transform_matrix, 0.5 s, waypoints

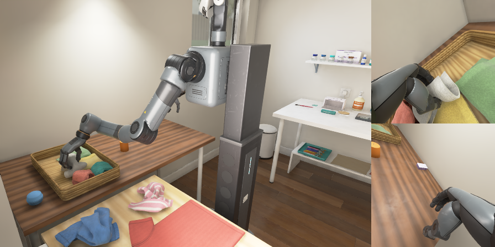R 513 -184 887, -6 -3 -100, 90 42 -7, 50, tips 17 14 124, 27 80 125, 6 80 125, -16 80 121. L 488 537 789, 1 2 -100, -4 -100 -2, 30, tips 17 -25 123, 26 -71 124, 6 -72 124, -14 -68 121. Base. Camera -560 910 1378, 61 -70 -36, -75 -66 2
right matrix: -0.425 0.903 -0.064 0.513 0.905 0.424 -0.025 -0.184 0.004 -0.069 -0.998 0.887; gripper: 0.050; thumb: 0.017 0.014 0.124; index: 0.027 0.080 0.125; middle: 0.006 0.080 0.125; ring: -0.016 0.080 0.121
left matrix: 0.999 -0.036 0.011 0.488 -0.036 -0.999 0.019 0.537 0.010 -0.020 -1.000 0.789; gripper: 0.030; thumb: 0.017 -0.025 0.123; index: 0.026 -0.071 0.124; middle: 0.006 -0.072 0.124; ring: -0.014 -0.068 0.121
base: 0.000 0.000 0.000

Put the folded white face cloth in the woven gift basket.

right matrix: -0.425 0.903 -0.064 0.513 0.905 0.424 -0.025 -0.184 0.005 -0.069 -0.998 0.887; thumb: 0.017 0.013 0.124; index: 0.026 0.079 0.125; middle: 0.006 0.079 0.125; ring: -0.015 0.079 0.121
left matrix: 0.999 -0.036 0.000 0.488 -0.036 -0.999 -0.040 0.538 0.001 0.040 -0.999 0.789; gripper: 0.035; thumb: 0.017 -0.021 0.123; index: 0.026 -0.073 0.125; middle: 0.006 -0.073 0.124; ring: -0.015 -0.073 0.121
